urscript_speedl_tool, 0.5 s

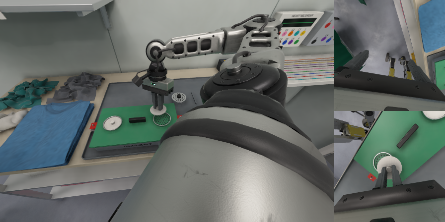R -36 350 342, -2 98 -21, -86 9 50, 14. L -518 209 -73, 0 100 0, 50 0 87, 110. Base. Head -60 48. Camera 465, 0 74 67, 100 0 0

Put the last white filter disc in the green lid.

speedl(in_tool([0.010, -0.040, 0.043, 0.06, 0.00, -0.17]), a=5) # right
rq_move(255) # right
speedl(in_tool([0.000, 0.000, 0.000, 0.00, 0.00, 0.00]), a=5) # left
rq_move(0) # left
set_base([0.000, 0.000, 0.000])
set_head([0.00, 0.00])
